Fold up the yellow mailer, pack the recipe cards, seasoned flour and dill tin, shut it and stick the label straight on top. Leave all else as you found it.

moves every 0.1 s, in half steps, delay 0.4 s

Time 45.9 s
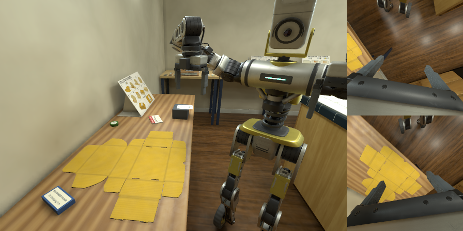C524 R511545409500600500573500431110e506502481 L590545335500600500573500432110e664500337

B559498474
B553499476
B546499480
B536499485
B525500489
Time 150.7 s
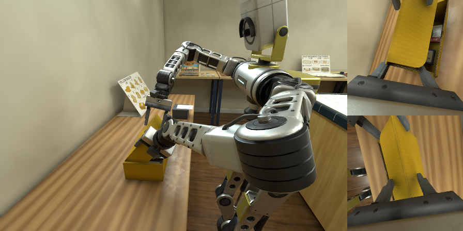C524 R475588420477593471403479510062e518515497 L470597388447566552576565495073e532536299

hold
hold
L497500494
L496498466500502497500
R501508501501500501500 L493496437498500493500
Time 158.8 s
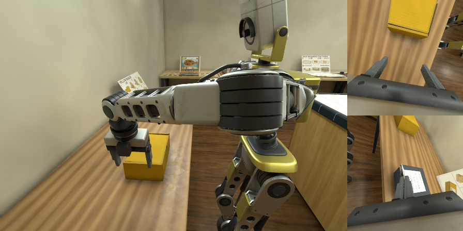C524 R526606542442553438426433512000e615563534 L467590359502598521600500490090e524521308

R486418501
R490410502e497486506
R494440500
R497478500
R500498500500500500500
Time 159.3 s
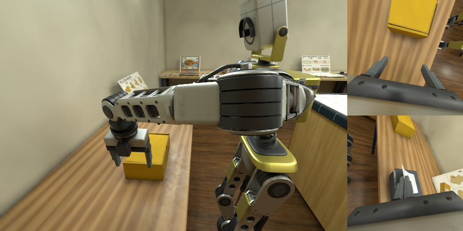C524 R523597542442553438427433513000e614560535 L467590359502598521600500490090e524521308

hold
hold
hold
B500500496
B500500484
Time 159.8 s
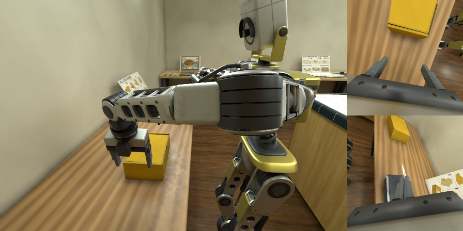C524 R522584542441553438427433513000e614558536 L467590359502598521600500490090e524521308

B500500467
R503500503 L499500504 B500500451
B500500440
L500500503 B500500434
B500500434
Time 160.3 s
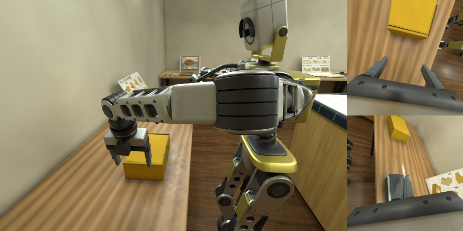C524 R524584543440553440427433514000e616558535 L466590361502598521599500489090e522521309

B500500439
B500500448
B500500462
B500500480
R499500499 L500500497
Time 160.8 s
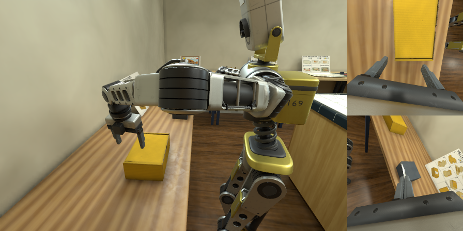C524 R558584556427553456433433531000e647558524 L456590394507598520594500465090e497521332

R496500499 L498500496
L500500497
hold
hold
hold
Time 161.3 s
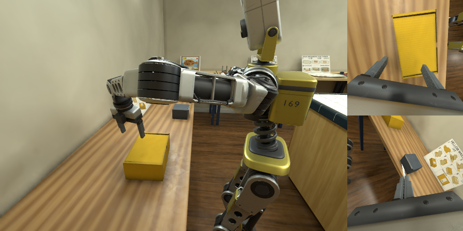C524 R572584559423553463436433538000e655558520 L455590407509598519590500456090e491521339

R474500463501496501500 L501498463489480506460
R447502424503494503500 L502498426479460511460
R439502406502494504500e509510487 L503498411475452510460e527504449
R439502409502492504500e504508493 L503498416475454507469
R437500412502492504500e497506500 L502498450482472505500
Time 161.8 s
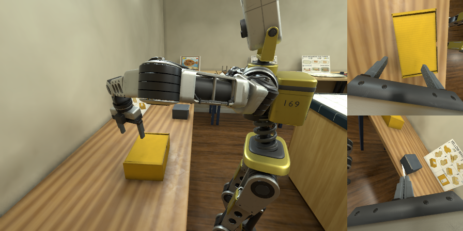C524 R570584558424553463436433537000e656558520 L455590406508598518591500458090e492520337

R438500411502492504500
R439500409502492504500 L500500497
R439500409502492504500 L500502500500500500500
R438498411502492504500e473464538
R438500411502494504500e463442550 L500500500
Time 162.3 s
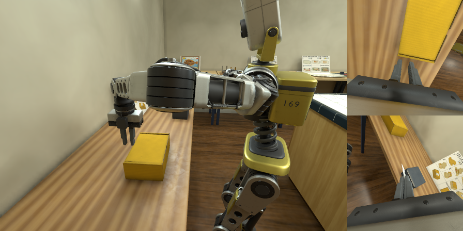C524 R555584536425551459435431532000e656560518 L456589387498600501600503490018e497520328

R438504411500494503500e443430559
R439504409500492503500e425434561
R438506411502492504500e409450558
R438504414502492504500
R447502424502494504500
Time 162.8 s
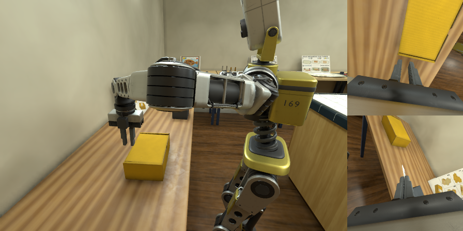C524 R537585510426549454436428525000e647547530 L456589387497600500600503491018e497521328

R459500438500496503500
R464500445500496503500e426488519 Le500500500
R464500448500496503500e428498513 Le500500500
R465500446500496503500e432514509 Le500500500
R465500449500496503500
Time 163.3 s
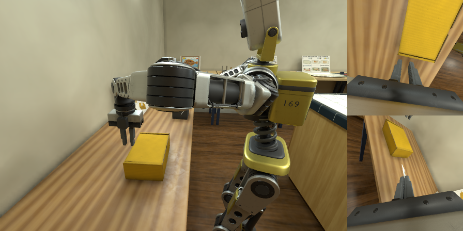C524 R522586489428548450436426520000e627538541 L456589387497600500600503491018e497520328

R462500446500496503500
R452496434500494503500
R443490420502494504500
R440482412500494506500
R440478412499492504500
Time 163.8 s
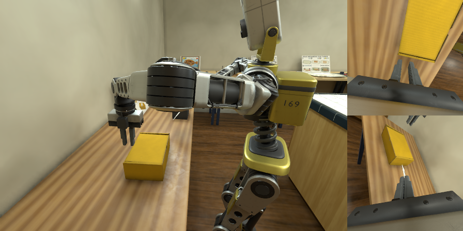C524 R513586475429547447437424517000e608539545 L456589387497600500600503491018e497520328

R441482413502492504500
R440488412502492504500
R440496412502492504500e404518445
R438500414502494504500e410512439
R440508412502494504500e418514433
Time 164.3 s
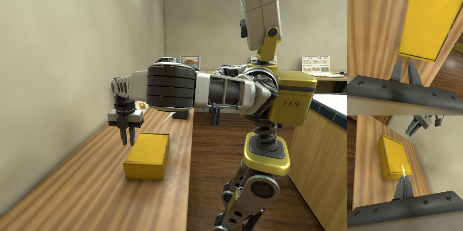C524 R498583453431544442439422513000e581550540 L456589387497600500600503491018e497520328

R441516413500492506500e427516428
R441530416500492506500
R447536427502492504500
R471524457
R492510488
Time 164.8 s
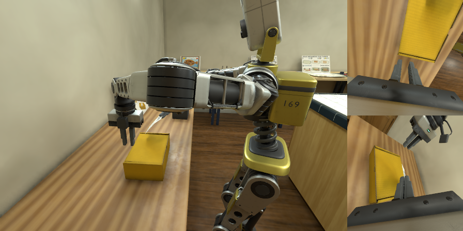C524 R481581429434542438441420509000e556555524 L456589387497600500600503491018e497521328

hold
hold
R499500501
hold
R501506501 L502502507
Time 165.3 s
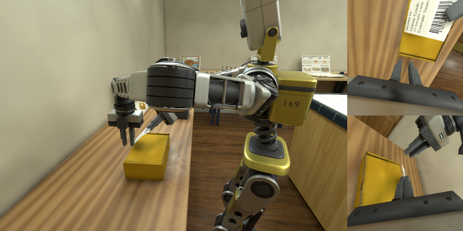C524 R471587414436541435443418505000e545559511 L456589387497600500600503491018e497520328

R510524495 L504508531
R517540491 L508514556
R524544492 L510516566
R528540496 L510518566
R525540499 L511522565
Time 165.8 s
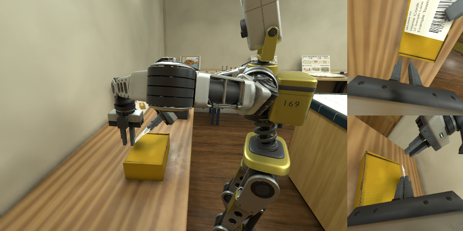C524 R471588414436541435443418505000e545559511 L456589388497600500600503491018e497520329

R520540499e528550496 L513528563
R515538498e529552492 L514536556
R511534500e525544490 L513536548
R506520500 L508522527
hold
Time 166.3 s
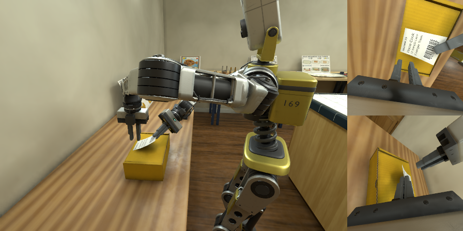C524 R477598413436541435443418505000e550570510 L459594404497600500600503491018e490520341

L500500500
R500500500
hold
hold
hold
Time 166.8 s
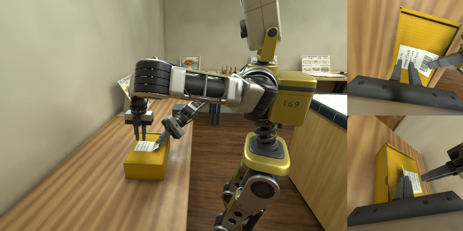C524 R479605413436541435443418505000e555579508 L461601414497600500600503491018e487522350

hold
hold
L499500499
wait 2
L501504499
L503526500
L504546501
L504546501e493514513
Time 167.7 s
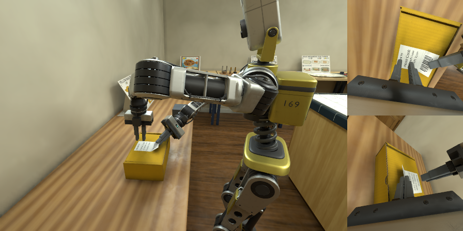C524 R479605413436541435443418505000e555579508 L461601414497600500600503491018e487522350

R500500500500500500512 L501532501
R499498499 L500516500
R499494499
R506488500
R520482499 L501510499
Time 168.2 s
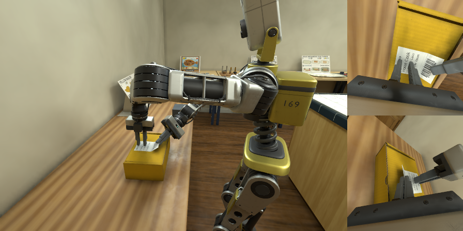C524 R479605413436541435443418505001e555579508 L462609414497600500600503491018e486524352

R535474497 L503496500
R543468504500500497540 L507478498
R540466534498500487540 L524468498
R533470565498500476530 L544470497
R526472581497500470500 L555488496
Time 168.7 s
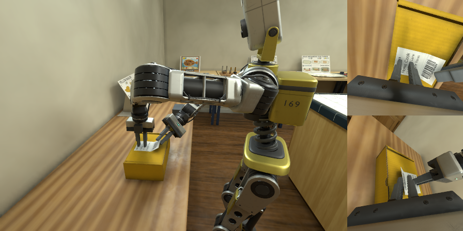C524 R481603412436541435443418505012e555579509 L462609414497600501600503491018e486525352

R525472582497500468500 L555506496
R525470582497500468500 L539520495
R525472577497498470500e532416554 L521528498
R515482549498498482500e521446530 L508530500
L501528501
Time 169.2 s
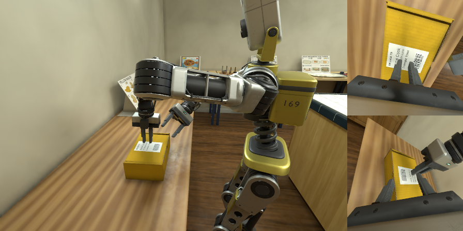C524 R492594426444550435429429507060e561565525 L472604413497600500600503491018e488521347

L499518499e497518500
L499504499500500500540e500518492
L499474499500500500540e505498486
L500436497500500500537
L499414486
